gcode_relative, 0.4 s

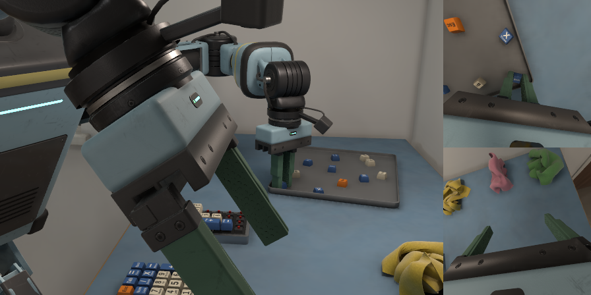R 690 -207 209, 52 22 -83, 39 -92 1, 110. L 429 405 18, 0 0 -100, -35 -94 0, 17. Base. Camera 805 -443 363, -50 82 -28, 85 52 1

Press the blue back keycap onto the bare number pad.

T2 G91 G1 X0.1 Y-2.8 Z18.2 A-0.1 B0.0 C0.2 S11.5
